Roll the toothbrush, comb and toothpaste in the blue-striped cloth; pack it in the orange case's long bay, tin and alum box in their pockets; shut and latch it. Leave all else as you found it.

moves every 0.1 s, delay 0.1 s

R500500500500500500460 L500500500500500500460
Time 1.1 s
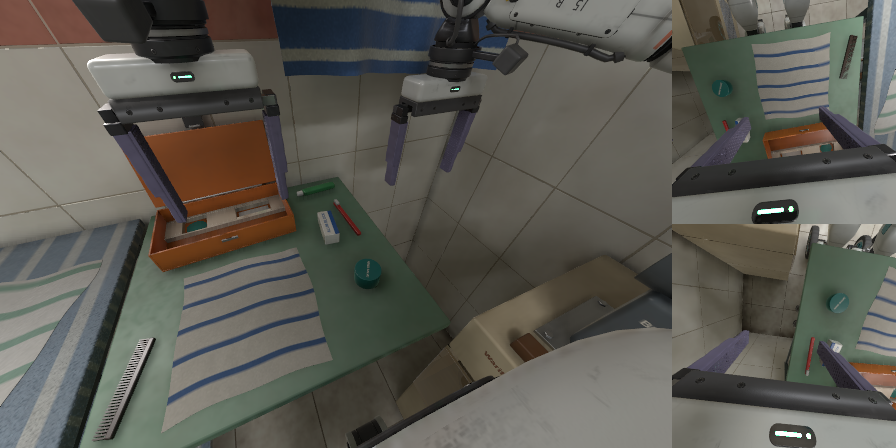C543 R543561354500600500407500463128e599506305 L464550316500600500407500463128e414495261 E478543

R494505503501500501460 L495504495499501500460
R485513507503499501460 L488511488499502500460
R473522511505498502500 L478520480498503499460
R464529515508498503460 L471527472497505499460
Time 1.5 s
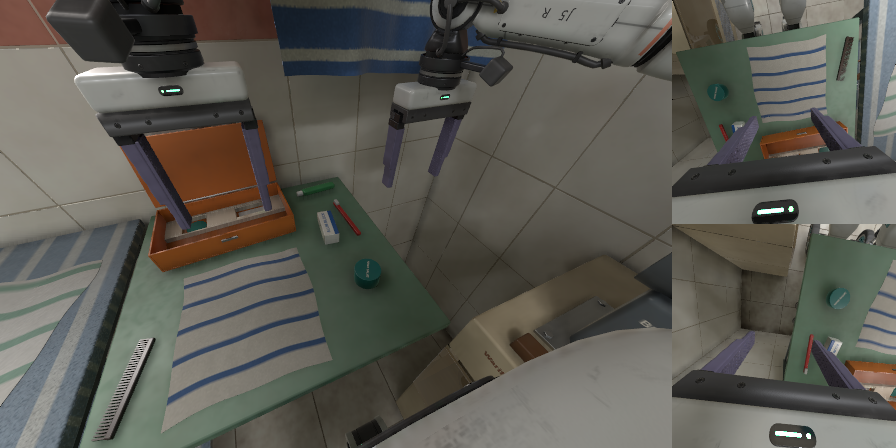C543 R539564356499600503407500462096e598506306 L460553312500600499406500465087e410496259 E478543

R459533517509498504460 L467530468496505499464
R458534518509498504460 L467530466495505499500e464515476
R458534518509498504476 L466530467495506499500e467515474
R459533518509498505500 L466531467496506499500
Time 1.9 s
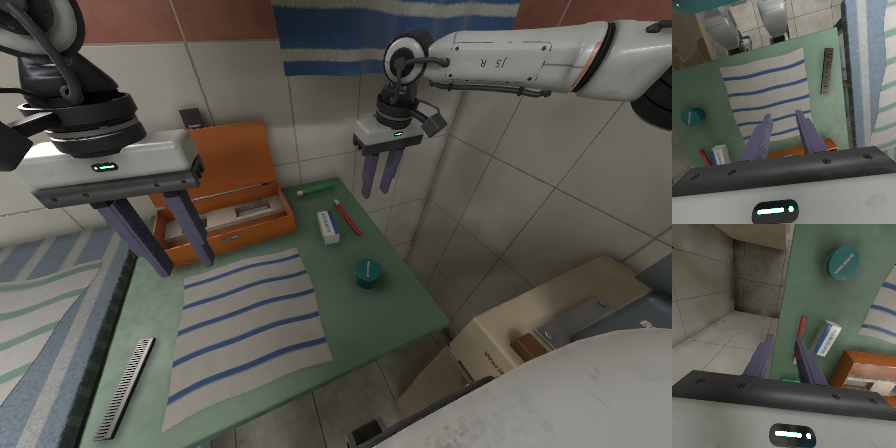C543 R521579363494599516409500459034e590509312 L446567298502600493404500473044e394502250 E478543

R467529515507498504500e481507510 L466531467496505499500
R478523510505499503500 L467530467496505499500
R489514505 L467530466495505500500
R497506502 L467529467495505500500
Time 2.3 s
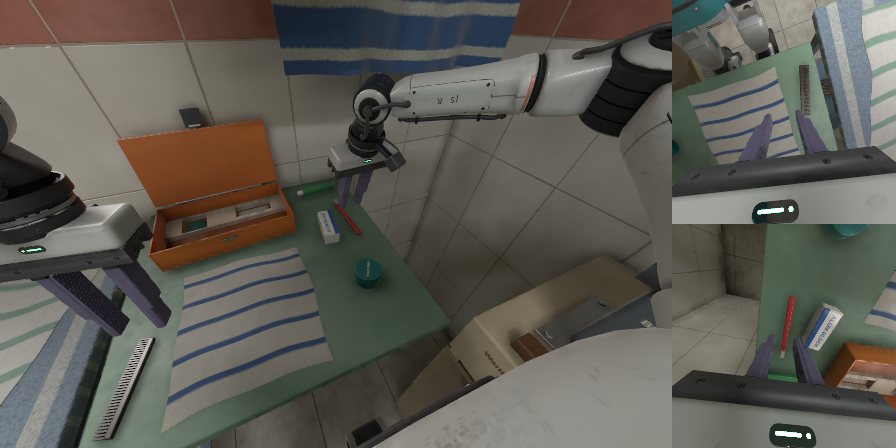C543 R508591369489596524409500457034e582512317 L431580283503599488402500481044e380511237 E478543

L473526474496505500500e485515474
R500500500 L483522484498503500500e492509484
L492513492499501500500
L497505497
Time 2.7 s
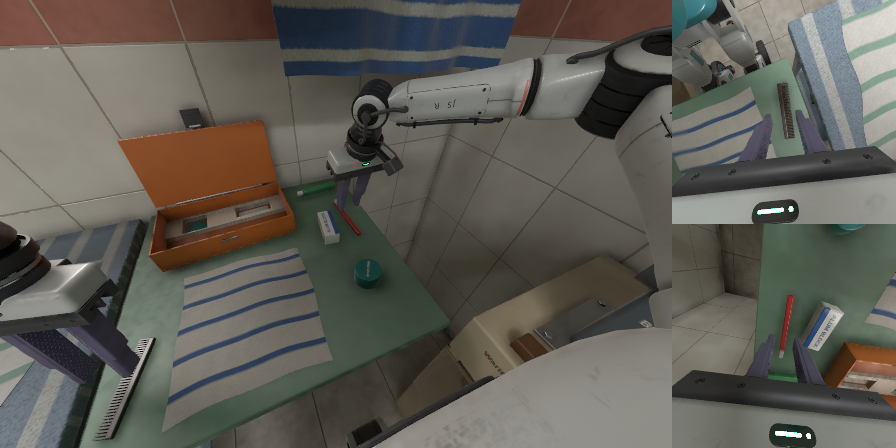C543 R508592369488596524409500458034e581513318 L421591274502599483401500487044e373519226 E478543

hold
hold
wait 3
Re500498500 L500501500e500498501
R500501500e500495501 Le500496501
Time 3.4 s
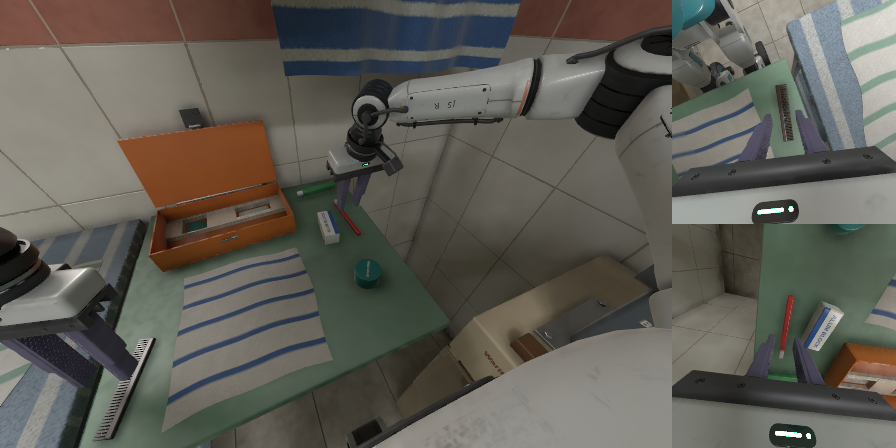C543 R508592369488596524409500457034e581513318 L420592273502598483401500487044e373520225 E478543

Re499493502 Le500494502
R500501500e499492502 Le499492502
Re499491502 Le500490502
Re499490502 L500501500e500489503
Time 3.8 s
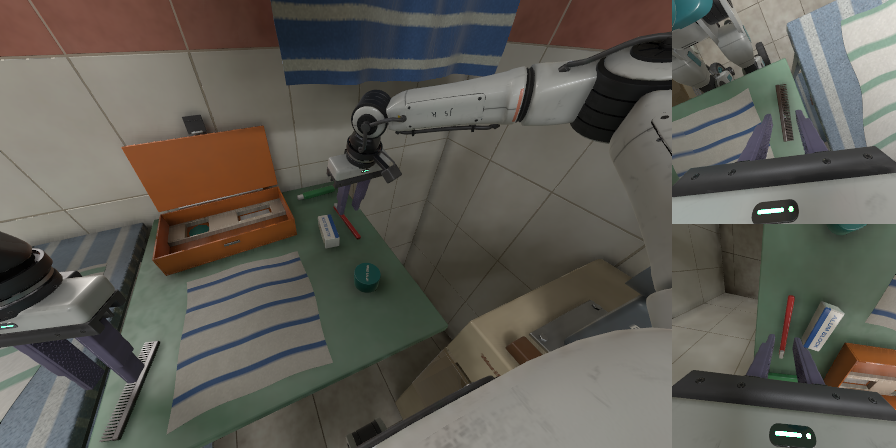C543 R508596369488596524410500457034e581515318 L420596273502598483401500487044e373521226 E478543

Re499489503 Le499489503
Re498488503 Le499488503
Re497488503 Le500487503
R500501500501500500500e498488503 Le500488503
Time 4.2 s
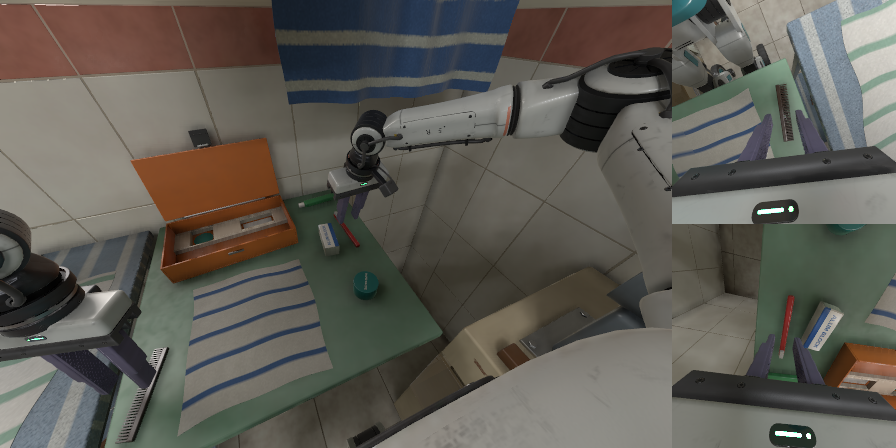C543 R508604369488596524410500457034e580518320 L420605273502598483401500487044e372524227 E478543

R500500500e498488503 Le500488504
Re497489503 Le500488504
Re497490502 L500500500e500490503
Re497492502 Le500492502
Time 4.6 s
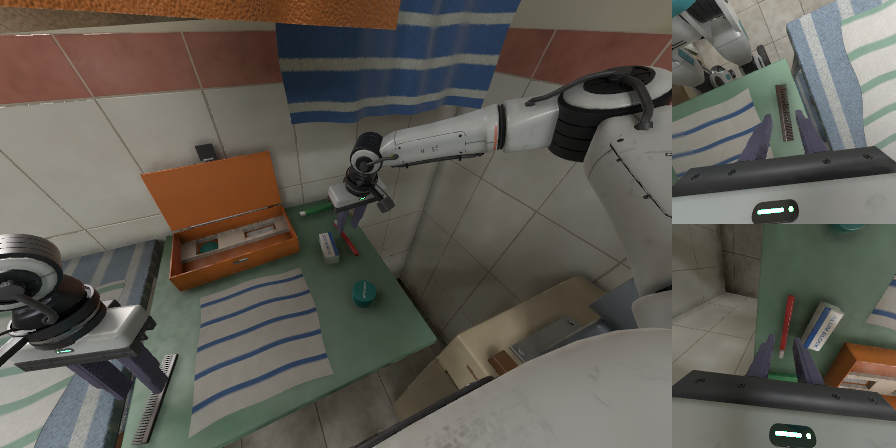C543 R508613369488596525410500457034e579522321 L420614273502598483401500487044e372528229 E478543

Re498494501 L500499500e500493502
Re498495501 Le500494502
R500499500
hold
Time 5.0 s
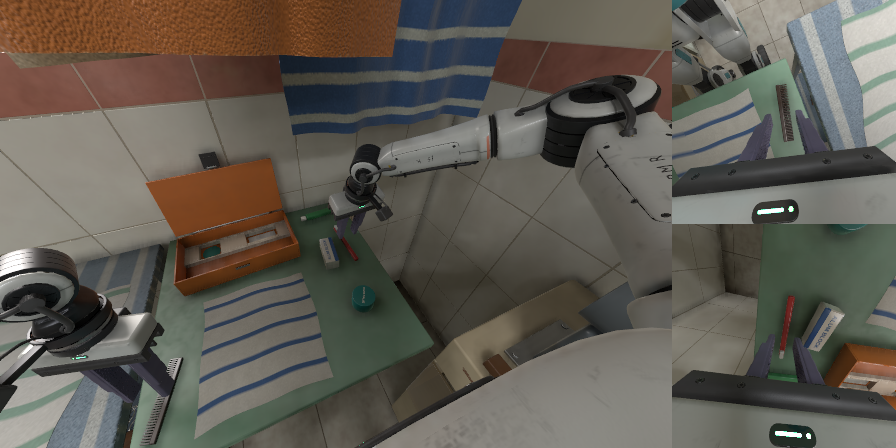C543 R508619369488596525410500457034e578524322 L420619273502598483401500487044e373530230 E478543

hold
hold
R501499500
R503499498 L502499499500501500500 B502500502
R507500495500501500500 L504499498 B505500506
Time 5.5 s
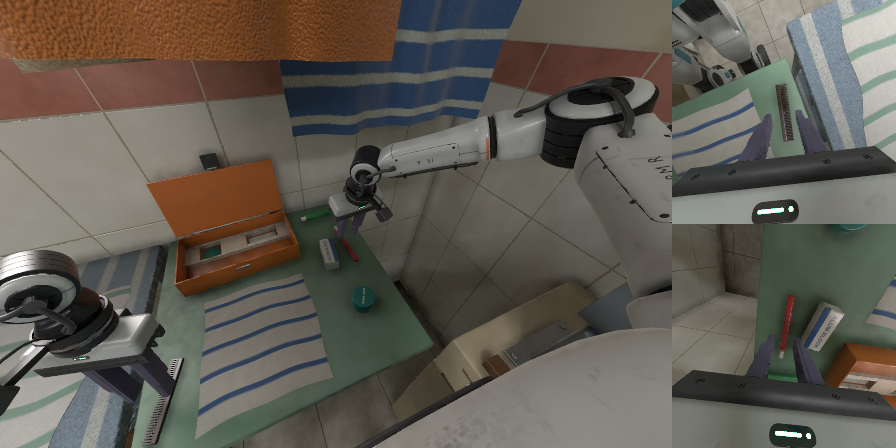C543 R508619369488596525410500457034e578524322 L420619273502598483401500487044e373530230 E478543

R509500493 L505500496500501500500 B508500511
R511500491500501500500 L506500494500501500500 B511500514
R513500489500502500500 L508500494500502500500 B512500516
R516500488 L509500496500502500500 B513500517
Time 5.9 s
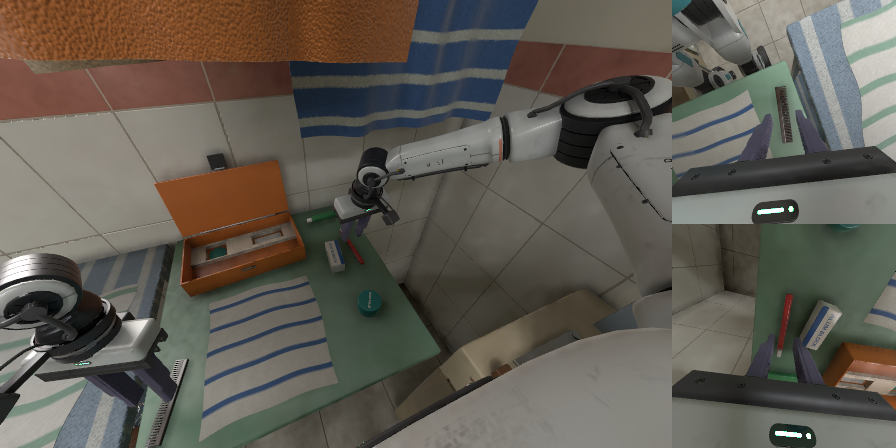C543 R512619366488596525409500458034e582523320 L422619271502599483401500488044e373530230 E478543

R517500488499502500500 L509500496500502500500 B512500516
R517500490499503499500 L508500498500503500500 B510500513
R515500493500503499500 L508500501500503500500 B507500509
R513500495500502500500 L506500503500502500500 B503500505
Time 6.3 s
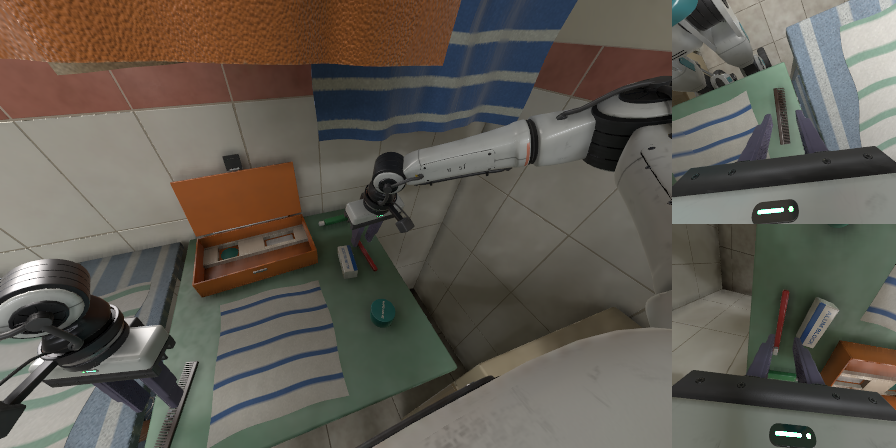C543 R519619361490596525408500462034e589523317 L426619270501599483400500492044e373530232 E478543

R511500498500502500500 L504500504500502500500
R508500499 L503499503
R505500499500501500500 L502500503500501500500
R503500500 L501500502
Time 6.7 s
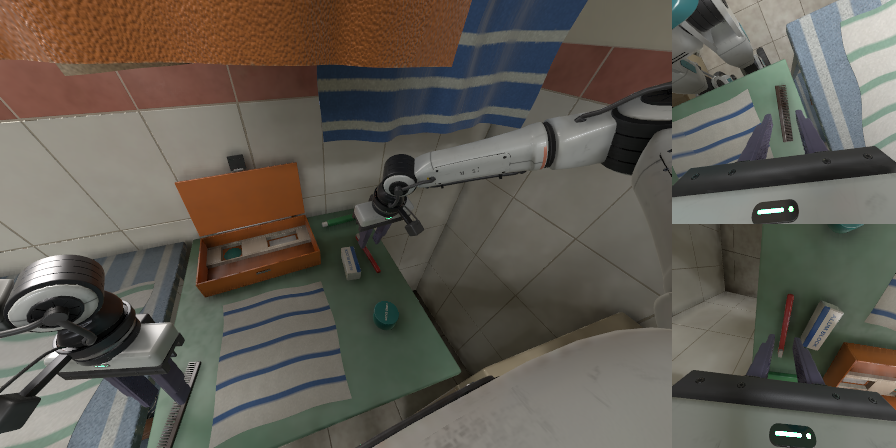C543 R524619360490596526406500465034e593523315 L428619271501599483400500495044e374530235 E478543

hold
hold
R500500500
E510503
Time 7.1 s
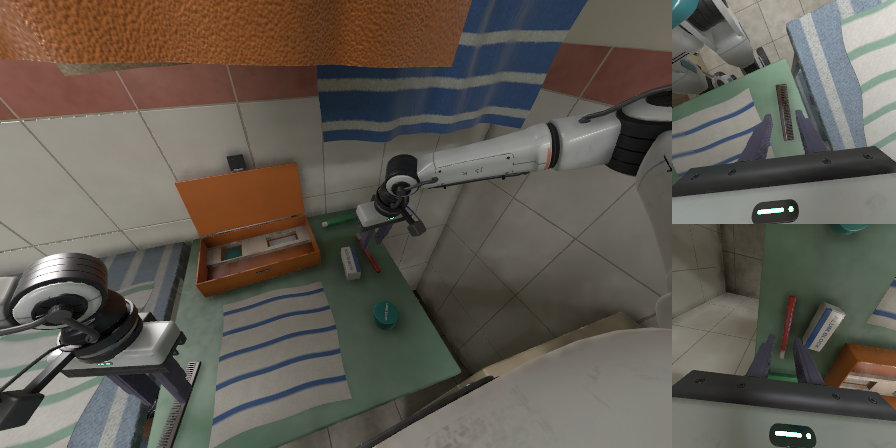C543 R525619360491596526406500465034e594523315 L429619272501599483400500496044e375530236 E478543

E533511
E557519
E568523
E555519
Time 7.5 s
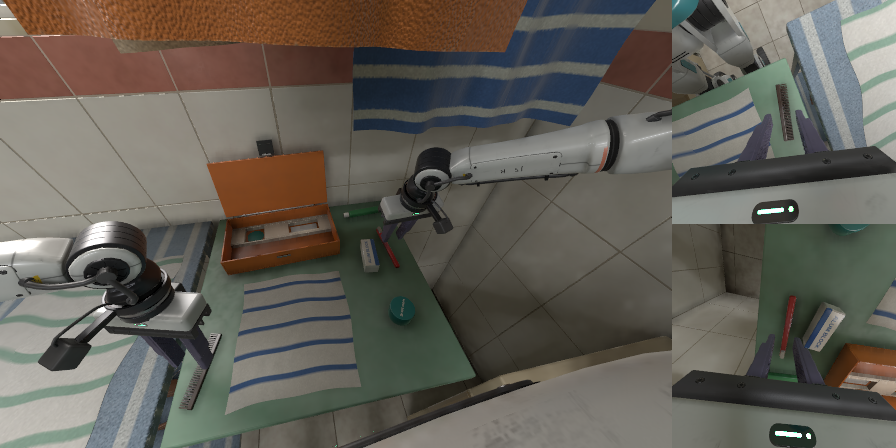C546 R544618355495596527402500480034e606522300 L436618283498599483401500511044e377529255 E487546

hold
hold
hold
hold
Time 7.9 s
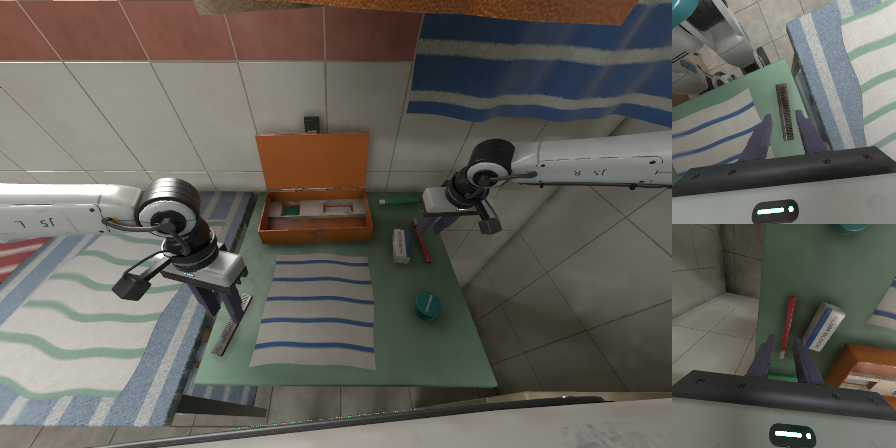C549 R562617348499596527400500495034e615521284 L444617292495599484403500526044e382528274 E495549

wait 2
R500502500 L498500500
R499512500e500509502 L490499500
R498522500e501517503 L479498500
R499524500 L466496501
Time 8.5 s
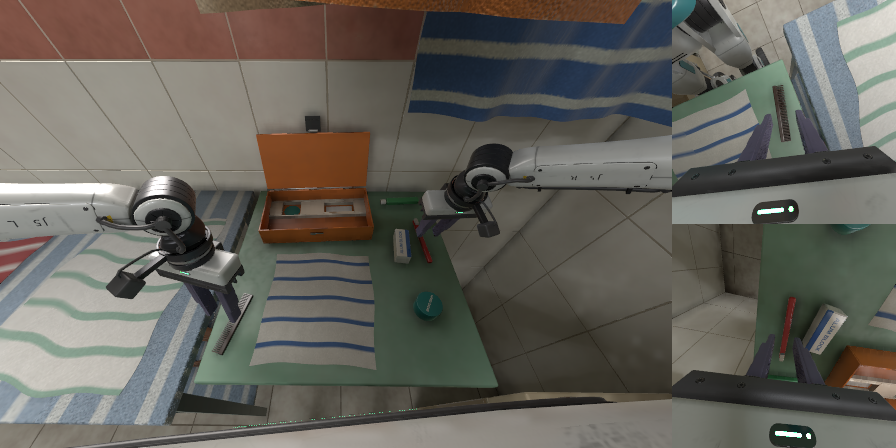C549 R562620347499596527400500495034e615523284 L441616293496599484403500526044e381528272 E496549

R500521500 L457495501
R500512499 L455495501
R500504500 L457495501
L466496500
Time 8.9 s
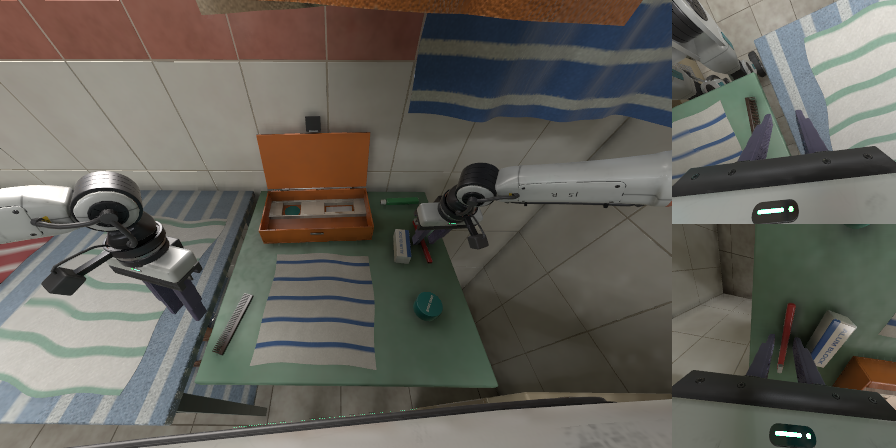C549 R562628347499596527400500495034e614528286 L425615293496599484403500526044e371529259 E496549

L477497500
L488498501
hold
L500500500
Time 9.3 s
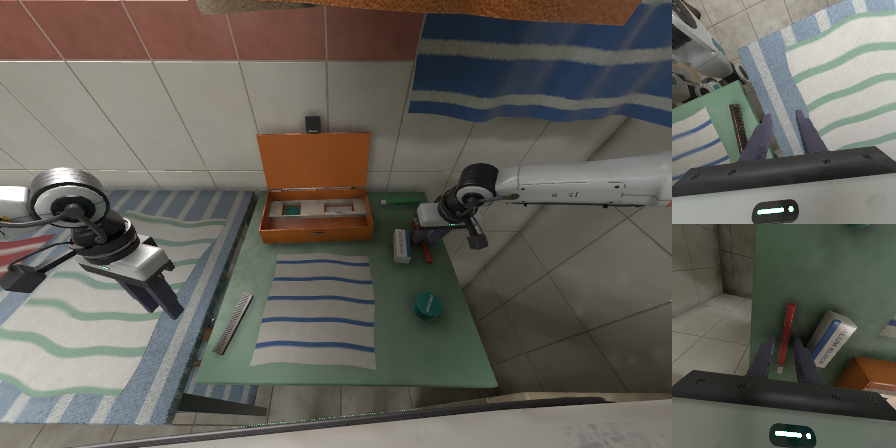C549 R562628347499596527400500495034e614528286 L414614293496599484403500526044e368530250 E496549

hold
R500499500500500500476
hold
R499500500
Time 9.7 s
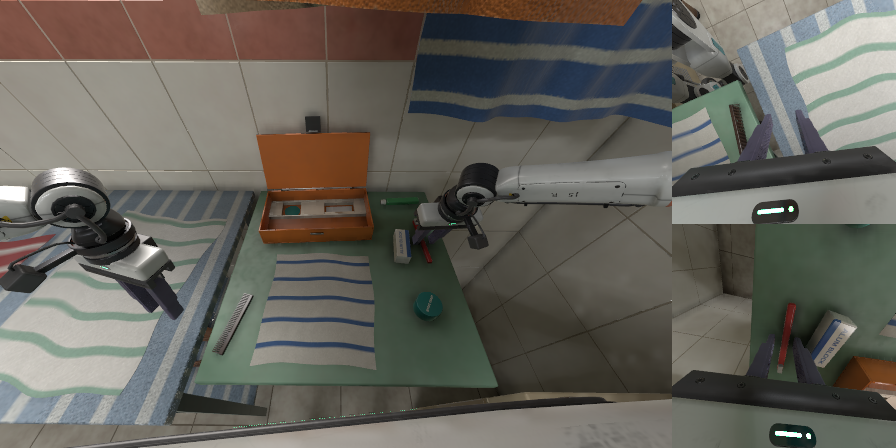C549 R562628347499596527400500495034e614528286 L414614293496599484403500526044e368530251 E496549

R498500500
hold
R499500500
R499500500500501500497
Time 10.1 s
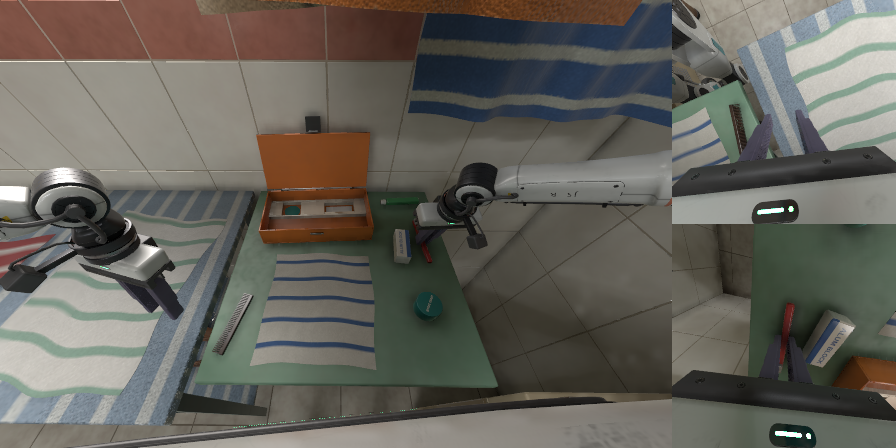C549 R561628347499596527400500495012e614528287 L414614293495599484403500526044e368530251 E496549

R498500500
R498498500
R499487500
R500474500
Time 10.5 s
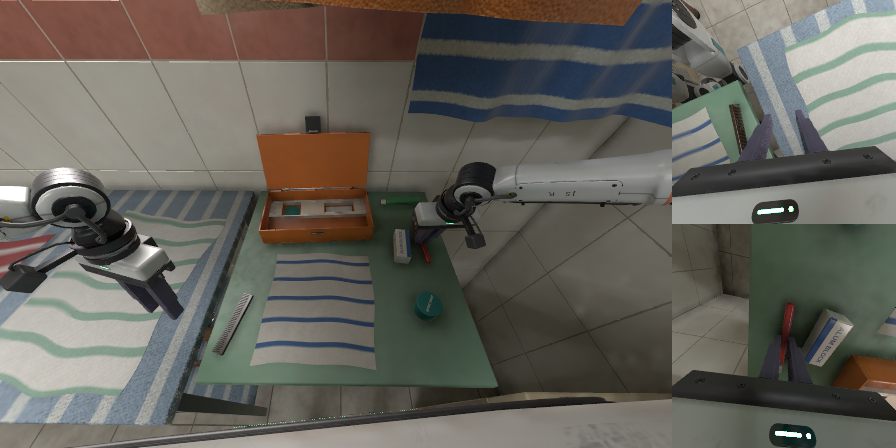C549 R561627347499596527400500496012e613528287 L414614293495599484403500526044e368530251 E496549

R499466498
R495464497500503500500
R485474491499510500500
R473488484498518501500e482488514
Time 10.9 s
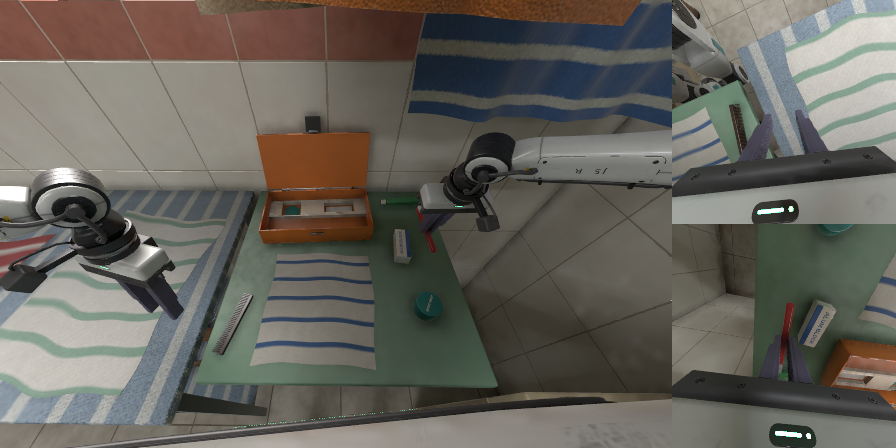C549 R559612346500596528400500500012e615523284 L414614293495599484403500526044e367530251 E496549

R464500478497525501500
R459506474497529501500
R456508472497530501500
R455508471497531502500
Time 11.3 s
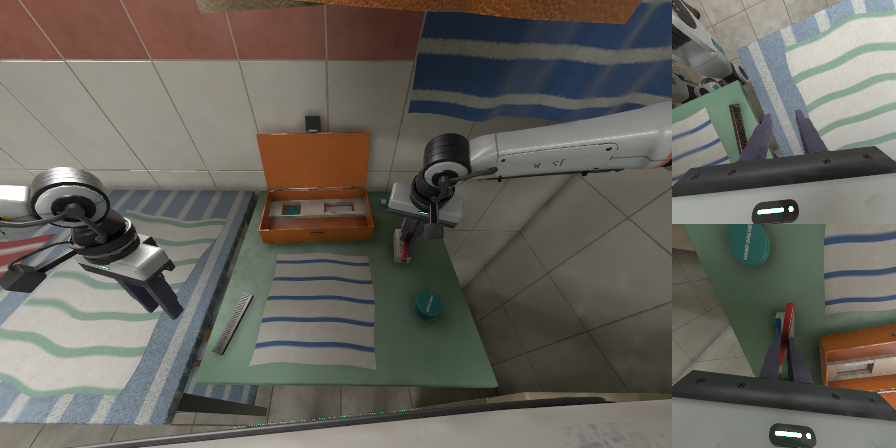C549 R543612336508597522407499537012e604519293 L414613293495599484403500526044e368530251 E496549

R455509471497531501500e454502523
R456509472498531501500e451503520
R456508473499531500500
R456508473501531498500
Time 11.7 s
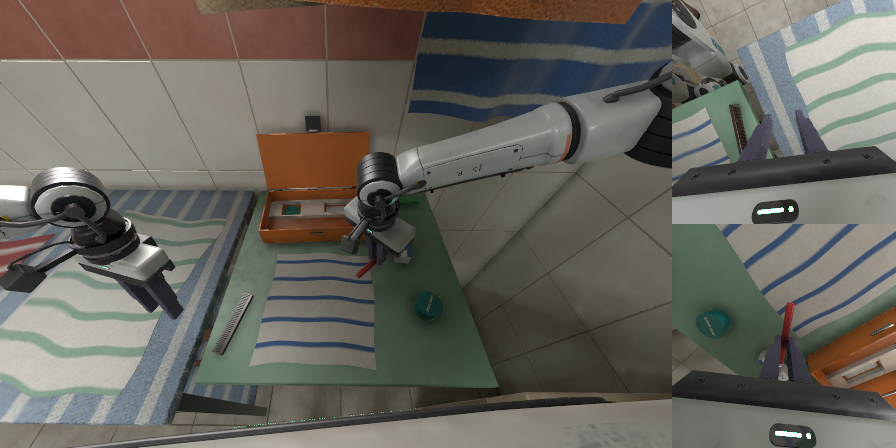C549 R525616325515598514430500572012e583521303 L414613293495599484403500526044e368530251 E496549

R456508472501531497500
R455508472501530498500
R456508473502530498500
R459508474502528498500
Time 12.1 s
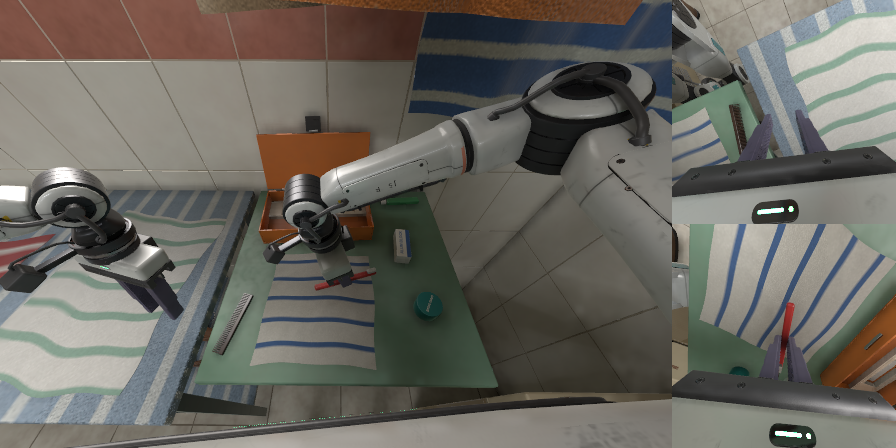C549 R503620311524597505476501597012e559525308 L414613293495599484403500526044e368530251 E496549

R469509480501521498500
R481511488501513499500
R491514495500506500500
R497514499500502501500
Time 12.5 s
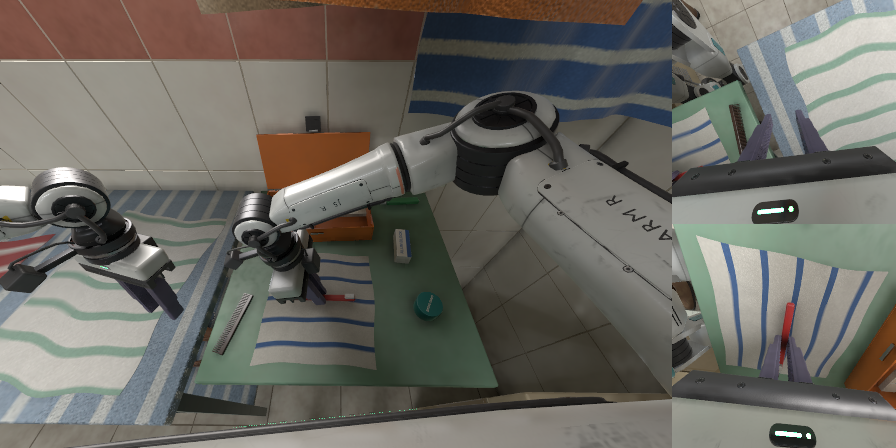C549 R491624304528596499504500600012e543531306 L414613293495599484403500526044e368530251 E496549

R500509500
hold
hold
hold
R500500501500500500512
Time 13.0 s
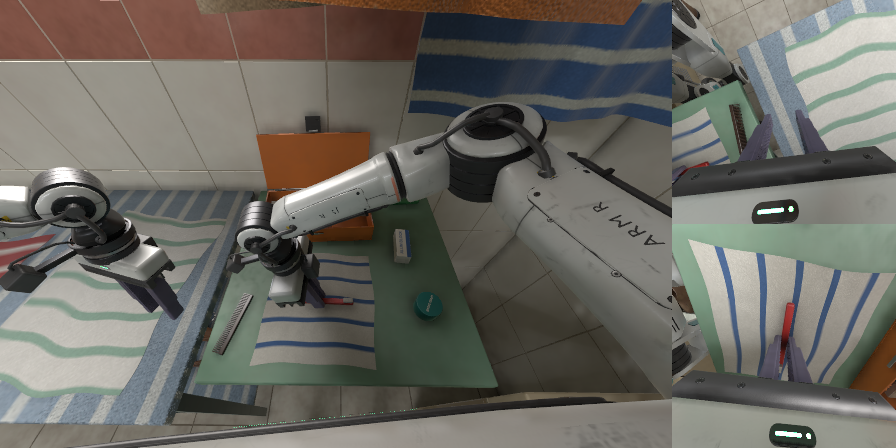C549 R491627304527596498505500600012e542534306 L414613293495599484403500526044e368530251 E496549

R500499501
hold
R500498501
hold
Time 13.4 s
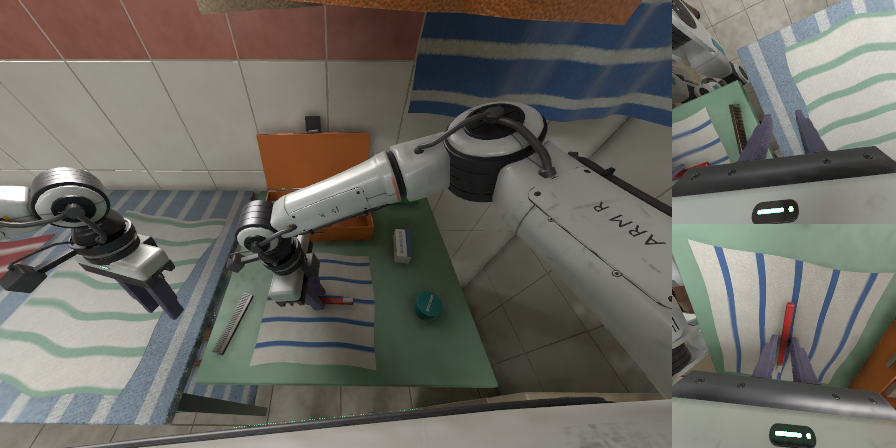C549 R491627304527596498505500600024e542533306 L414613293495599484403500526044e368530251 E496549

R500497501
R500486500
R501476501501500500500 L502501500
R508474509503499501500 L511502500
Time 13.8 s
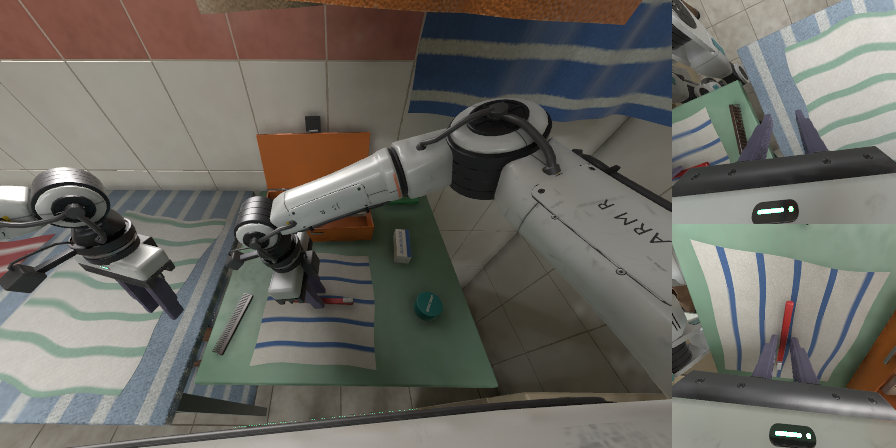C549 R491624304527596499505500600024e542532306 L414613293495599484403500526044e368530251 E496549

R515477520505499502500 L522504500e509495519
R525485534509498503500 L535506500
R531492544511497503500 L545508499
R534495547512497504500 L548509498
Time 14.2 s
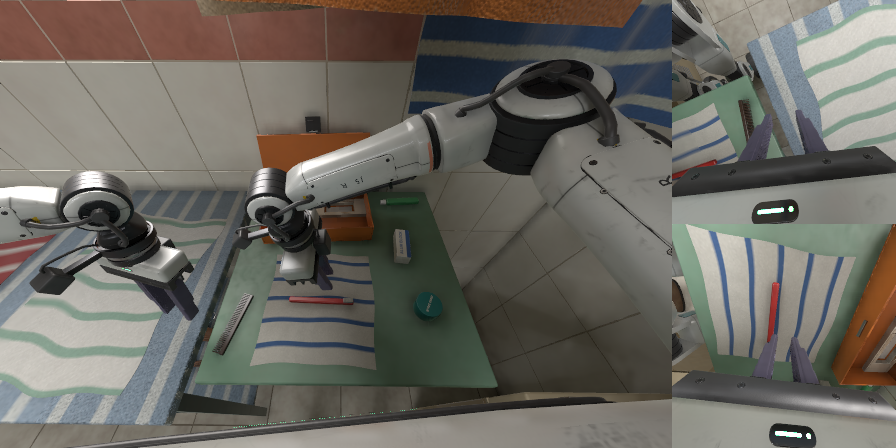C549 R497615313524597508503491600024e552524307 L424616293495599484403500526044e371529258 E496549

R534494548513496504500e540487497 L545509499
R534494548513496504500e539488495 L533510499499499499500e520502526
R534494548512497504500 L519510499
R534494547512497504500 L508506500
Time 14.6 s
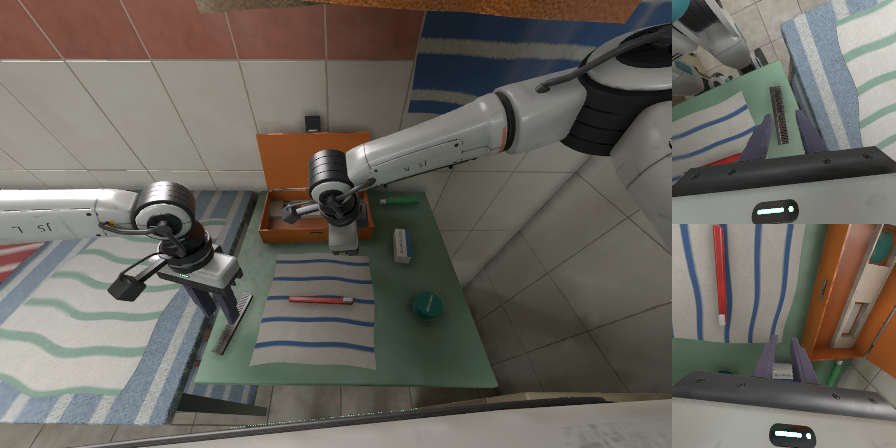C549 R512612334517595527498473596024e569518306 L442619292495598483403500525044e381529273 E496549

R533494547513497505500
R533493547513497505500
R534493547513496504500
R534493548513496504500
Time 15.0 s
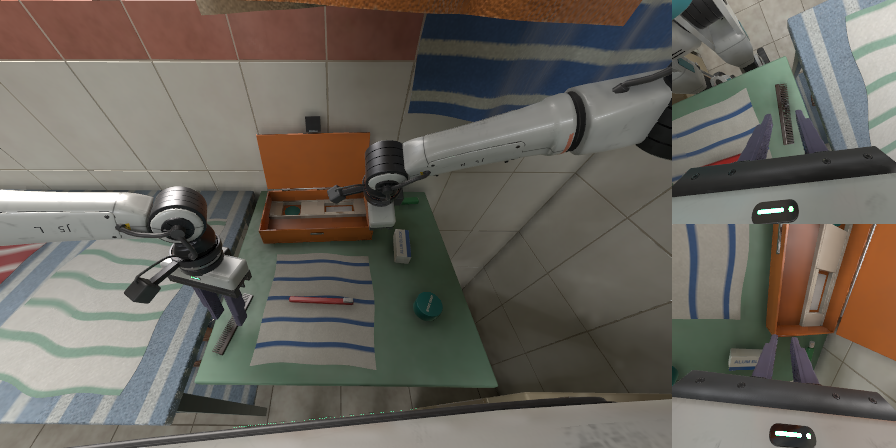C549 R527609355509589545497455589024e586519302 L444621292496598483403500525044e382530275 E496549

R534493547512497504500e527505488
R534492547512497504500e524505488
R532493545513497504500e522509489
R525503534510498504500
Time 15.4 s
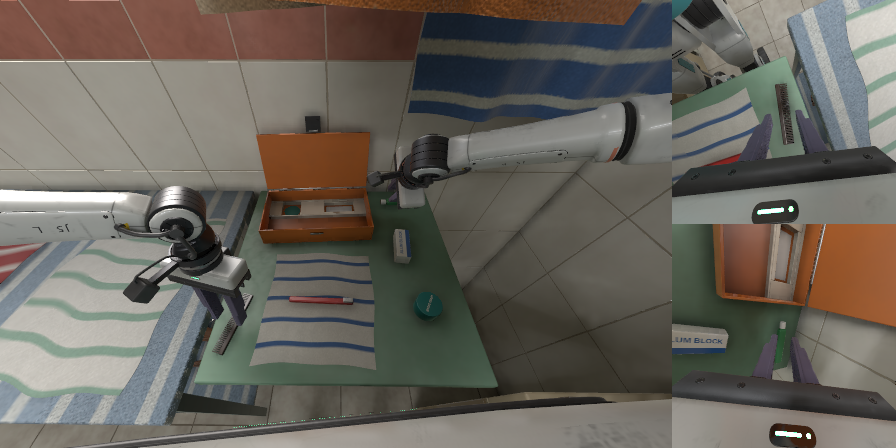C549 R543606376501579561495439579024e599521297 L444621292496598483403500525044e382530275 E496549

R516514522506498503500
R507521511504499501500
R502523503
R499515500
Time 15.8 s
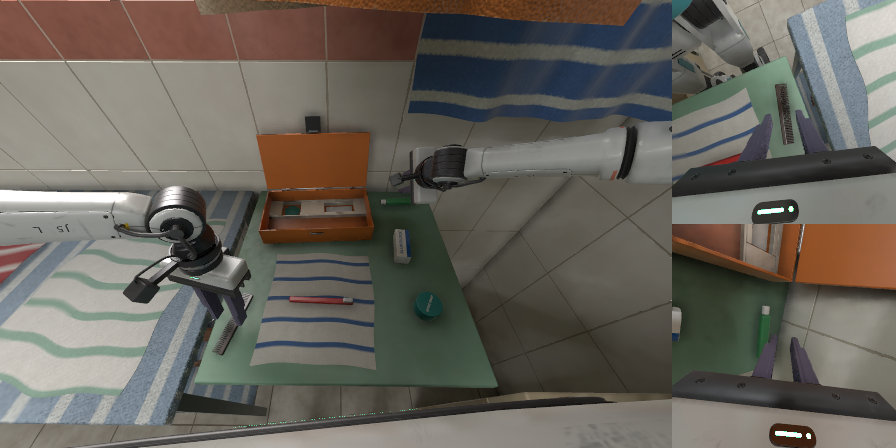C549 R551611387496572569496431572024e603528295 L444621292496598483403500525044e382530275 E496549

hold
hold
hold
L499508500501501500500
